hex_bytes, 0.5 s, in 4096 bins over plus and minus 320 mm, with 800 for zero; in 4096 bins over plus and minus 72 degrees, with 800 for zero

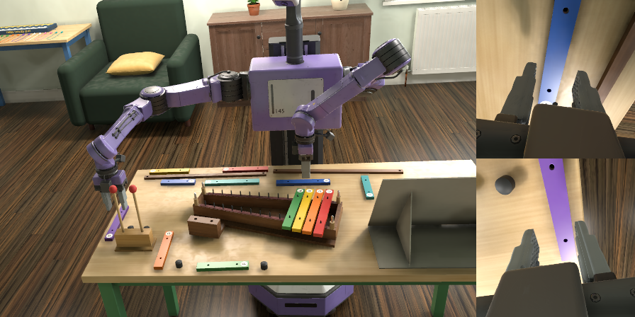R -474 846 1288, 2 100 0, -100 2 8, 43. L 175 861 1449, 0 100 0, 9 0 100, 43. Base. Camera 913, -4 48 88, 100 8 0

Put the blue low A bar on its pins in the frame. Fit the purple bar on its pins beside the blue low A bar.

80080981B8008008008B27FF8028018008008008AE800800800
